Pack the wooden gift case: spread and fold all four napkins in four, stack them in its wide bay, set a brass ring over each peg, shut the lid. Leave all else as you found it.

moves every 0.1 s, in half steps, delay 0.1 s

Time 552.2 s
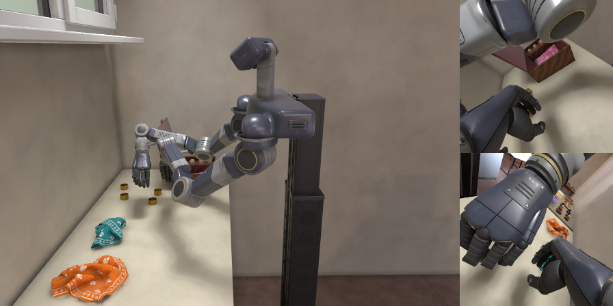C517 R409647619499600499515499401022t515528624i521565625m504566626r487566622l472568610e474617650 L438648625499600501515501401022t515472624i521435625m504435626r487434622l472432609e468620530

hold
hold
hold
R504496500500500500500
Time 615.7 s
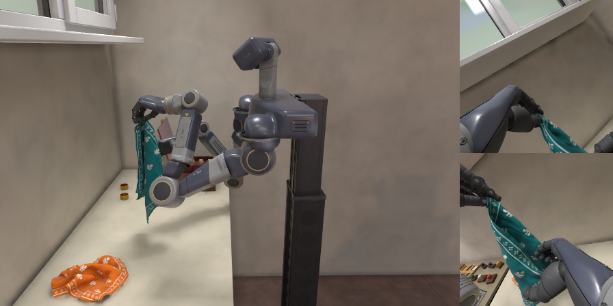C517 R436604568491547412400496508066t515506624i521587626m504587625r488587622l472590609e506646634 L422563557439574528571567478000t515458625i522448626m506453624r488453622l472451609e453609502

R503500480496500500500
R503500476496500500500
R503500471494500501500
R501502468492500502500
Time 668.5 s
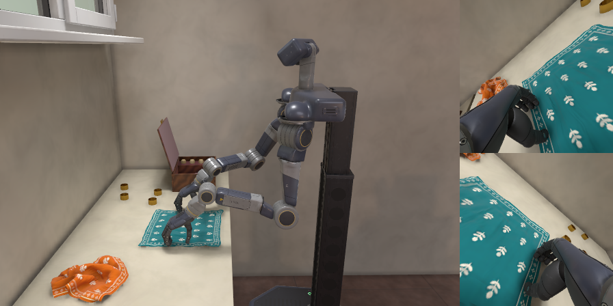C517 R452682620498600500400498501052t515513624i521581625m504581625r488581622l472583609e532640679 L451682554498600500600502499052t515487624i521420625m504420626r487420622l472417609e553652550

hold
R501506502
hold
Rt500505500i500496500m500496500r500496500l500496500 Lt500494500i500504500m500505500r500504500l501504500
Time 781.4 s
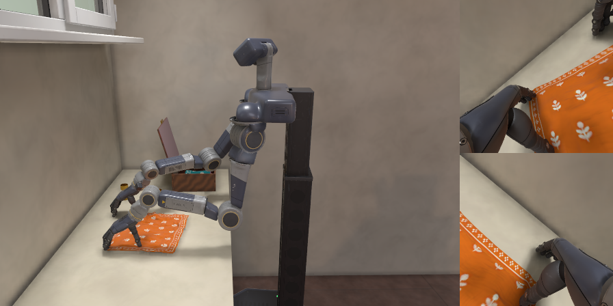C517 R384683611499600500400499497093t514492624i521601626m504601625r487600622l473597606e477632656 L399683548498600500600502503096t515512623i521394624m504393625r488393622l472396602e501650545

Rt501501500i500500499m500500499r500501500l499504498
Ri500501500m500501500
Rm500501500
Rt501500500i500501500
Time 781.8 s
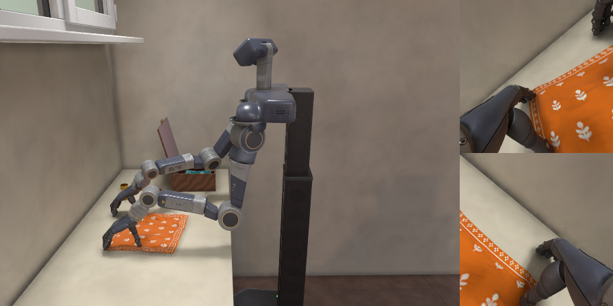C517 R384683611499600500400499497094t515492624i521601626m504601625r487601622l472598606e477632656 L399683548498600500600502503096t515512623i521394624m504393625r488393622l472396602e501651545

R503500501
hold
Rt501501500
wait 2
R501494502 L503496501m501500500
R501486502t501501501 L503488501
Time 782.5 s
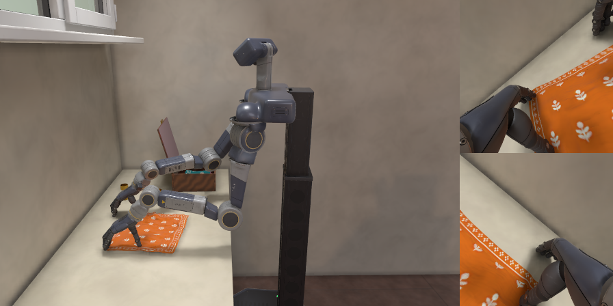C517 R384683611499600500400499497093t515493624i521601626m504601625r487601622l472598606e477632656 L399683548498600500600502503096t515512623i521394624m504393625r488393622l472396602e501651545

R503474501 L502476499
R504468500 L504470500m500501500
R505476502 L504478500m499501500
Rt499500500
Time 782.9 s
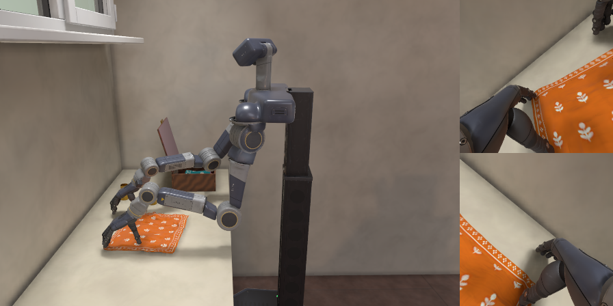C517 R384678611498600500400498497092t516493625i521601626m504601625r487601622l472598605e477632657 L399678548499600500600501503096t515512623i521394624m505393625r488393622l472396602e500650545

L501498502
hold
hold
hold
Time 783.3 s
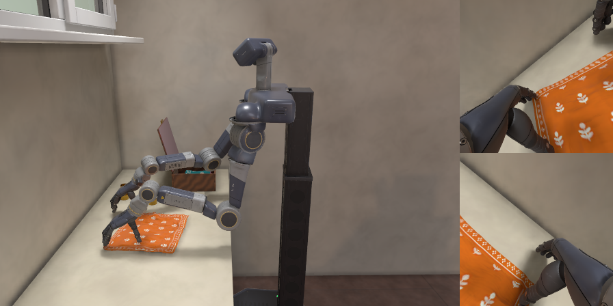C517 R384677612498600500400498497092t515493625i521601626m504601625r487601622l472599605e477632657 L399678548499600500600501503096t515512623i521394624m504394625r488393622l472396602e500650545

R518488500500504500500t500506500i500493500m500492500r500493500l500493503 L509490500500502500500t500487501i500512501m500508500r500508500l500505503
R534478500500506500500t500510500i500489500m500488500r500489500l500489504 L512482498500504500500t500483501i500516501m500512500r500512500l500509505
R544476501500506500500t500510499i500490499m500488500r500489500l500488503 L516482496500506500500t500484501i500515501m500512500r500512500
R546482501500506500500t500509499i500490499m500488500r500489500l500494501 L516486496500506500500t500487500i500512500m500512500r500512500l501510504
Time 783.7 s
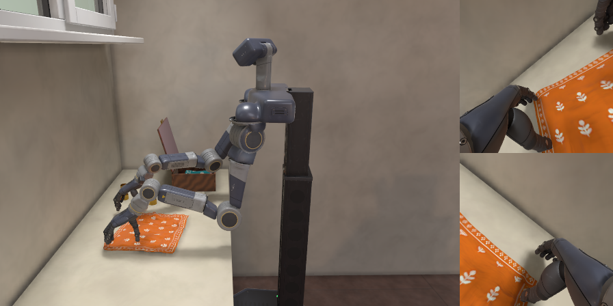C517 R391673611498600500400498501070t515503624i521589625m504589625r487590622l473584611e480635658 L402675547499600500600501499073t515496624i521410625m504406625r488406622l472404607e501650545

R546488501500506500500t500510500i500490500m500494500r500490500l500500499e520516512 L516490496500506500500t500493500i500506500m500512500r500512500l501510503
R547492500499506498500t500505500i500494500m500495500r500495500l499503498 L516494496500506500500t500494500i500505500m500512500r500512500l500509502
R548498501500504500500t500505500i500496500m500496500r500496500 L516496496500506500500t500496500i500505500m500505500r500505500l500507501
R548502501500504500500t500499500i500499500m500499500l499503498 L517500498500506500500t499500500i500501500r500504500l500505500
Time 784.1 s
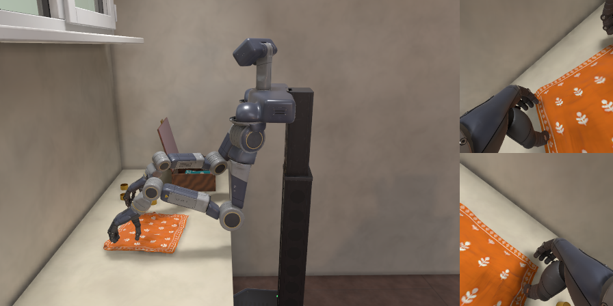C517 R401672611498600500400498505056t515511624i521581625m504582625r487582622l473582611e486640660 L405674546499600500600501495056t515488624i521418625m504417625r488417622l473415609e503651545

R547504500500506500500t500509500i500495500m500498500l499500498 L519502497500506500500t500490500i500505500m500501500
R546508498t500502500i500499500l499505498 L518502495500506500500t500498500i500501500m500502500
R541512501502504499500t500509500i500496500m500497500l499500498 L516504496500506500500t501490500i500506500m500503500
R535512502t500498500i500502500m500499500 L514506497500506500500t500503500i500499500
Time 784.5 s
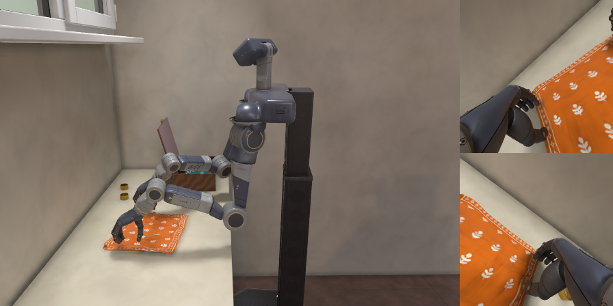C517 R409674611498600500400498509049t515515624i521579625m504581625r487581622l472585609e493644661 L408675545499600500600501491049t515484624i521420625m504419625r488419622l473418609e506651546

R527508499499502498500l500498500 L510506497i500499500m500501500
R518506500 L508504498500502500500i500498500
R510504502
hold
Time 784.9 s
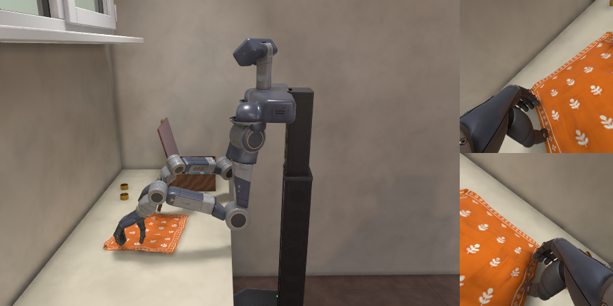C517 R413676611499600500400499510052t515513624i521580625m504580625r487581622l472583609e496645661 L409676545499600500599501489051t515486624i521420625m504420625r488419622l473418609e507652547

hold
R503500501 L501500502
R504504500 L501504502
R506506499 L503506501
R507508501 L503508501
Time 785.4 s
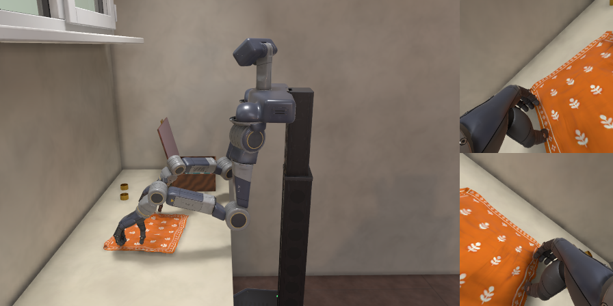C517 R414677611499600500400499510052t515513624i521580625m504580625r487581622l472583609e497646661 L409677545499600500599501489052t515486624i521420625m504420625r488419622l473418609e508652547

R507512501 L500512500
R507514501 L500514500
R505516502 L502514499
R505516502 L502514499
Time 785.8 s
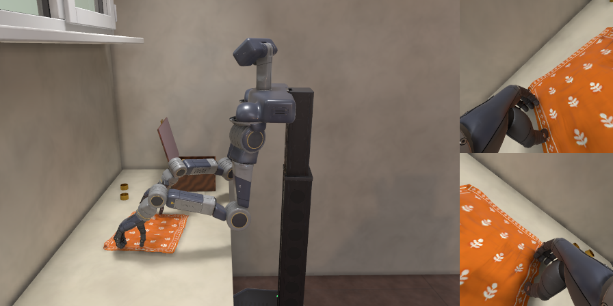C517 R415680611499600500400499509052t515513624i521580625m504580625r487581622l472583609e499647661 L409680545499600500599501489052t515486624i521420625m504420625r488419622l473418609e508652547

R503514501 L501512502
R503510501 L501510502
R503508501 L503508501
R503506501 L503506501
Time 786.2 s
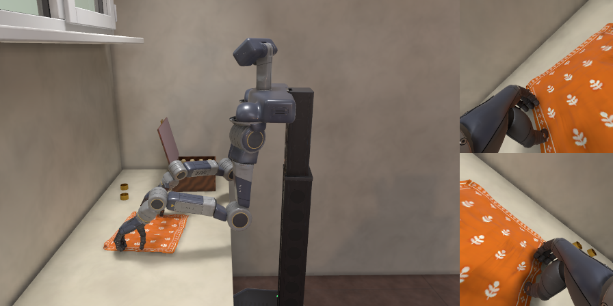C517 R415682611499600500400499509052t515513624i521580625m504580625r487581622l472583609e500647661 L409682545499600500599501489052t515487624i521420625m504420625r488419622l473418609e509652548

hold
hold
hold
Rt500505500i500495500m500495500r500495500l500495500 Lt500495500i500505500m500505500r500505500l500505500
hold
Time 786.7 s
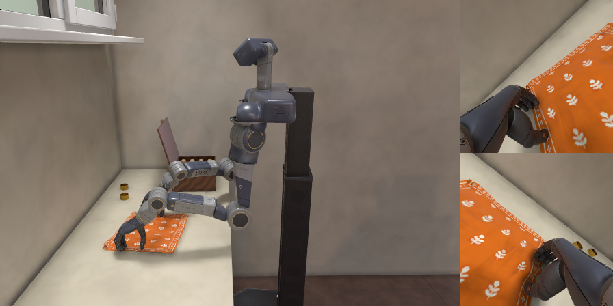C517 R415682611499600500400499509051t515513624i521580625m504580625r487580622l472582609e500647661 L409682545499600500599501489051t515486624i521421625m504420625r488420622l473418609e509652547

Ri500495500m500495500r500495500 Li500505500m500505500r500505500l500505500
Rt500505500i500495500m500495500r500495500l500496500 Lt500495500i500505500m500505500r500505500l500505500
Ri500495500m500495500r500494500l500495500 Li500505500m500505500r500505500l500505500
Rt500505500i500495500m500495500r500494500 Lt501500500i500505500m500505500r500505500l500505500
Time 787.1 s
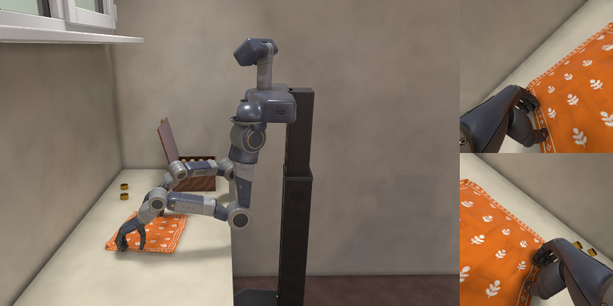C517 R415682611499600500400499509040t515516625i521572625m504572625r487572622l472575609e500647661 L409682545499600500599501489041t515484624i521428625m504428625r488428622l473426609e509652547

Rt500505500i500495500m500495500r500494500l500495500 Lt500501500i500505500m500505500r500505500l500505500
Rt500505500i500495500m500495500r500494500l500495500 Li500505500m500505500r500505500l500505500
Rt500506500i500495500m500495500r500494500l500495500 Li500506500m500505500r500505500l500505500
Rt500507500i500495500m500495500r500494500l500495500 Li500506500m500505500r500505500l500505500
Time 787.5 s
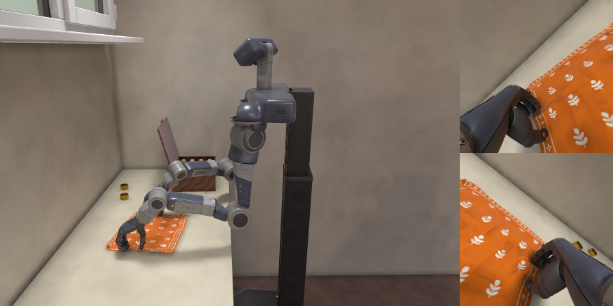C517 R415682611499600500400499509032t514519625i521566625m504566625r487565622l472569609e500647661 L409682545499600500599501489037t515485624i521433626m504434625r488434622l473432609e509652547

Rt500507500i500495500m500495500r500494500l500495500 Lt500499500i500506500m500505500r500505500l500505500
Rt501508499i500495500m500495500r500494500l500495500 Li500506500m500505500r500505500l500505500
Rt501508499i500495500m500495500r500494500l500494500 Li500506500m500505500r500505500l500505500
Rt501508500i500495500m500495500r500494500l500494500 Li500507499m500505500r500505500l500505500
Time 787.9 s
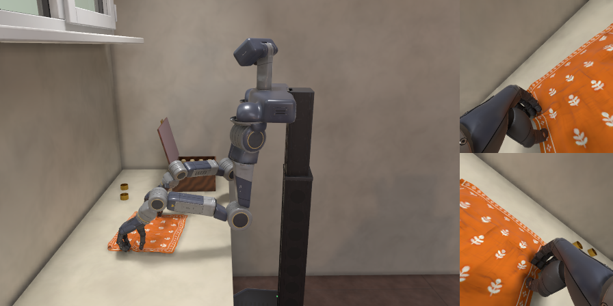C517 R415682611499600500400499509021t515525624i521561625m504561625r487558622l472563609e500647661 L408682545498600500599502489031t515485624i521438626m504439625r488439622l473438609e509652547

Rt500506500i500495500m500495500r500494500l501494500 Li500507499m500505500r500505500l500505500
Rt500506500i500495500m500495500r500494500l501494500 Li500507499m500505500r500505500l500505500
R501504502t500508500i500495500m500495500r500494499l500494500 Li500505500m500505500r500505500l500505500
Ri500494500m500495500r500494499l500494500 Li500504500m500505500r500505500l500505500
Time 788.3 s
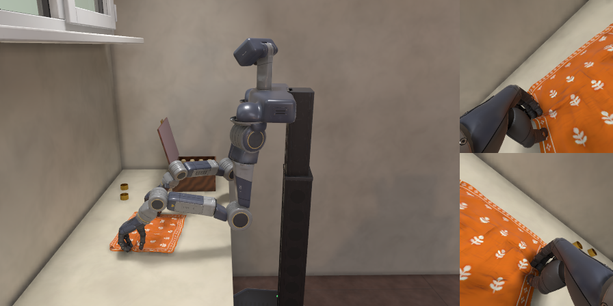C517 R415682611499600500400499509010t515530625i521555626m504555626r487551622l473556609e500647661 L409682545499600500599501489024t515484624i521446625m504445625r488445622l472444609e509652547

Rt500508500i500494500m500494500l500494500 Li500505500m500505500r500505500l500505500
Rt500509499i500494499m500494500l500495500 Li500505499m500505500r500505500l500505500
Rt500509499i500495498m500495499 Li500505499m500505500r500505500l500504500
Rt501512497i499494498m500497498 Lt501485498i499504498m500502499
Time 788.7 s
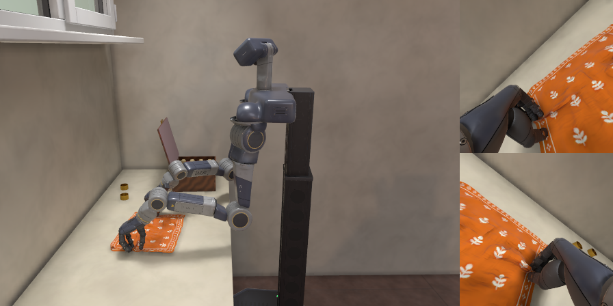C517 R415682611499600500400499509001t515534626i521549625m504550626r487547621l472550610e500647661 L409682545499600500599501489018t515484624i521451625m504452625r488451622l472450609e509652547

Rt503527490i498487495m500493496 Lt502469493i498511495m500504497
Rt505540480i497479490m501489494 Lt504456485i498518491m501508495
Rt506544476i498477488m501487493 Lt504463484i498518491m501509495
Ri498477488 Lt504466485i499519490m501510496
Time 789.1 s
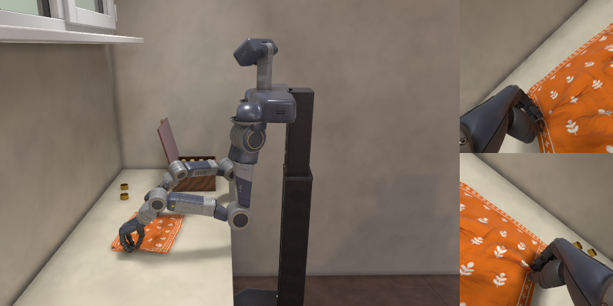C517 R415682611499600500400499509000t515535626i521548625m505550626r487547621l472549610e500647661 L409683545499600500599501489000t515468622i520455624m505454623r488453622l472451609e509652547

Lt504466484i498520489
Lt504464483
Rm498486493 Lt504464483
Rt505544476
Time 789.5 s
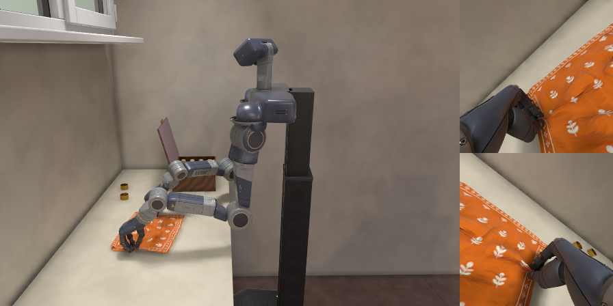C517 R415682611499600500400499509000t515535625i522549625m506551626r487547621l472549610e500647661 L409683545499600500599501489000t516467623i521454624m504456624r488453622l472451609e509652547

hold
Rt506545475m502485492 Lt504464483
hold
hold
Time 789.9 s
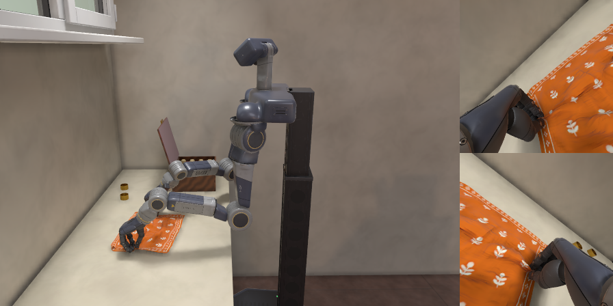C517 R415682611499600500400499509000t515536625i521549625m504550626r487547621l472549610e500647661 L409682545499600500599501489000t516466623i521454624m504456624r488453622l472451609e509652547

Lt504464482
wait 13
R500498500501500502500 L500496500501500502500
R496490500500500504500 L498488501500500504500
R492476502501500506500 L496476502499498507500
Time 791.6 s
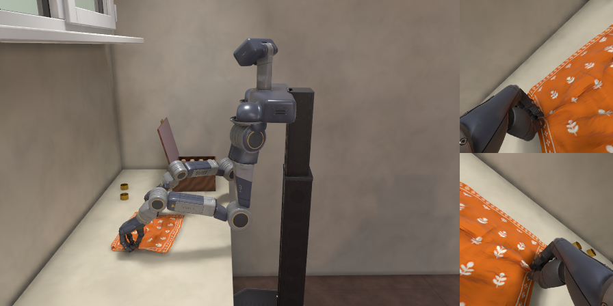C517 R414681611497600500400497509000t515536625i522549625m505550627r487547621l472549610e500647661 L408682545498600500599502489000t516466623i521453625m504456624r488453622l472451609e509652548

R490462503501498506500 L496464502499498507500
R488454502500498509500 L496454500502498508500
R485450501499498512500 L491450500501498511500
R482450500501498511500 L488450499501496511500
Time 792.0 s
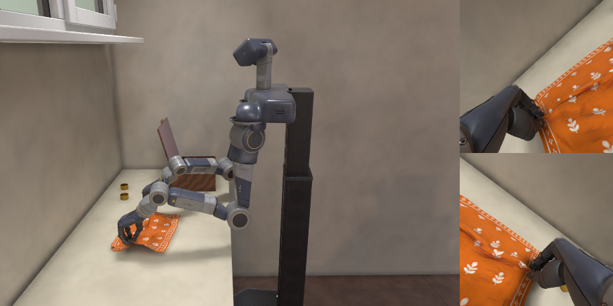C517 R411672611491600500401491508000t515536625i522549625m505550627r487547621l472549610e498646661 L406673545491600501599509490000t516466623i521453625m504456624r488453622l472451609e508652547

R480452501501496511500 L487450500501496511500
R479452500500496513500 L486450499502496512500
R479452500500498513500 L486452499500496513500
R478452501501498511500e476488506 L486452499500496513500
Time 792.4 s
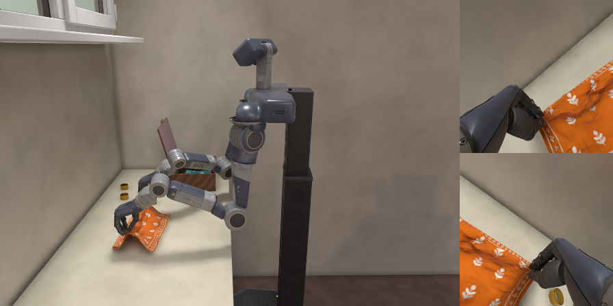C517 R406662611482598501402482506000t515536625i522549625m505550627r487547621l472549610e494644661 L403662544482598501598518493000t516465623i521453625m504456624r488453622l472451609e506651546

R476452502501498511500e474486507 L484452500499496512500
R476454502499498512500 L482454500501498511500
R476454502499496512500 L480456501501498511500
R474454503501496511500 L480454501501496511500
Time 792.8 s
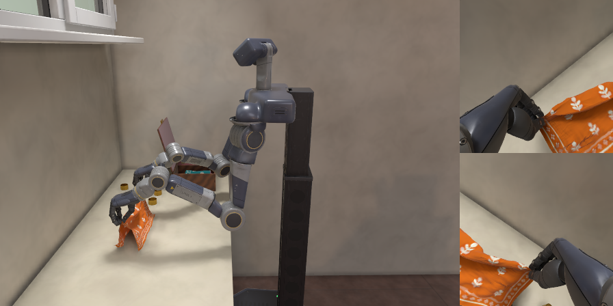C517 R400652611474597501404474504000t515536625i522549625m505551627r487547621l472549610e489642662 L398652544474597501596526496000t516465623i521453625m504456624r488453622l472451609e502651545

R473456501501498511500 L480454501501496511500e475492484
R472458499500498509500 L478456501500496509500
R470458500500496509500 L477458499500496509500
R469458501500496509500 L475460500500496509500
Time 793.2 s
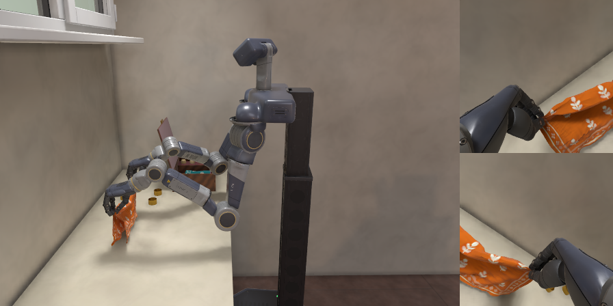C517 R393642611467595501405467501000t515536625i522549625m505551627r487547621l472549610e484638661 L392643544467595501595533499000t516465623i521453625m504456624r488453622l472451609e496649541

R467460502500496509500 L473460501500496509500
R467462502499498507500 L471460502499498507500
R467462502499498507500 L471462502499498507500
R469466501499496507500 L475466500499498507500
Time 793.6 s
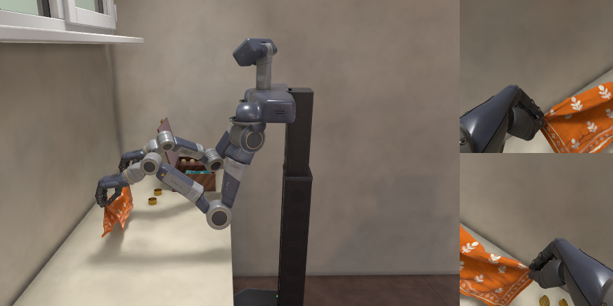C517 R385634611462593500407462499000t515536625i522549625m505551627r487547621l472549610e478633661 L386634544462593500593538501000t516465623i521453625m504456624r488453622l472451609e489646539

R473470501498496505500 L478472501498498505500
R479478502 L484478500500498504500
R488484502499500503500 L489484501
R496492500 L496492502
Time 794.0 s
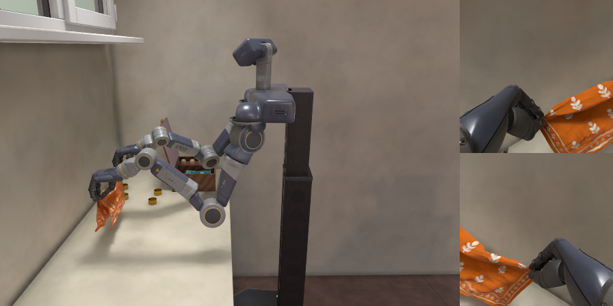C517 R379629611460592499408460498000t515536625i522549625m505551627r487547621l472549610e475630661 L381630544459591499591541502000t516465623i521453625m504456624r488453622l472451609e485644538

R500496500501500502500 L501496502
hold
hold
hold
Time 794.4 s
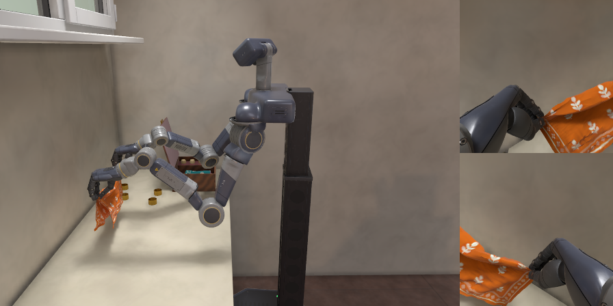C517 R379629611459591499409459498000t515536625i522549625m505551627r487547621l472549610e474630660 L381629544459591499591541502000t516465623i521453625m504456624r488453622l472451609e485644538

hold
R504500503
hold
R504500503
R503500501
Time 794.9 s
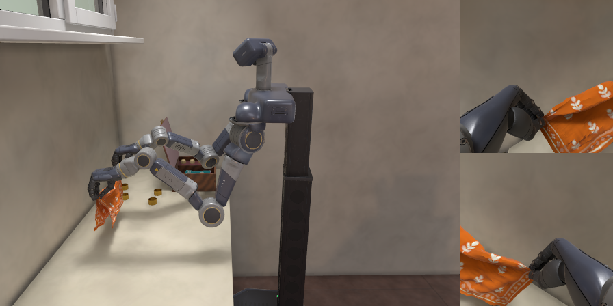C517 R379629611459591499409459498000t515536625i522549625m505551627r487547621l472549610e475630661 L381629544459591499591541502000t516465623i521453625m504456624r488453622l472451609e485644538

hold
hold
hold
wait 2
R505504502 L505504502
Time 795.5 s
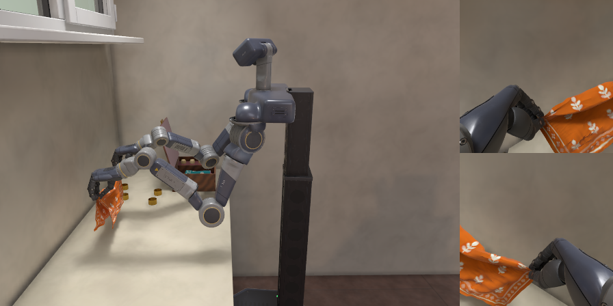C517 R379629611459591499409459498000t515536625i522549625m505551627r487547621l472549610e475630660 L381629544459591499591541502000t516465623i521452625m504456624r488453622l472451609e485644538

R511512503 L510512502
R517520502 L516520500
R524526503 L523526501
R533530503 L532528501
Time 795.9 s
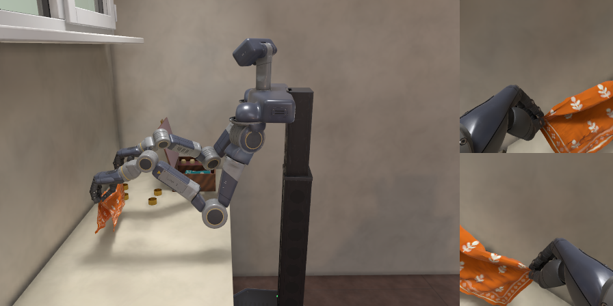C517 R382634611459591499409459498000t515536625i522549625m505551627r487547621l472549610e478634661 L384634544459591499591541502000t516465623i521452625m504456624r488453622l472451609e489646540

R538528503499500498500e527522513 L539528502499498498500
R542526502 L544524501
R545524503501500497500 L545524503501500497500
R547524502501500497500 L547524502
